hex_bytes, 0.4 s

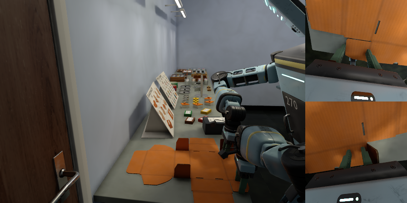R 333 536 934, -17 99 2, 13 0 99, 30. L 314 538 700, -6 100 5, 19 -4 98, 62. Base. Camera 552, -1 27 96, 100 4 0

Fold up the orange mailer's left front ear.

800800800800800800BA08387FC75D59F89C685752800800800
